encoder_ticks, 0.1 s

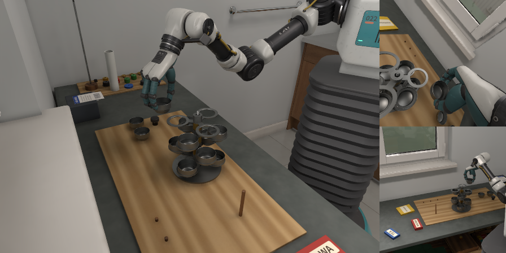R joints 51 30 79 26 -90 -1, 613 -452 987, 0 -1 -100, 100 -10 1, 48, tips 15 16 124, 24 80 125, 6 79 125, -10 42 57, -22 42 51. Torso joints 304. Base. Camera 1136 -1 1320, -71 -48 -52, -56 83 0
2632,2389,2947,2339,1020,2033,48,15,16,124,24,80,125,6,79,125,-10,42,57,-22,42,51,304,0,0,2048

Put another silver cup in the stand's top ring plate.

2658,2321,2962,2246,984,2086,33,16,34,121,23,71,124,6,71,123,-11,42,56,-21,42,51,304,0,0,2048
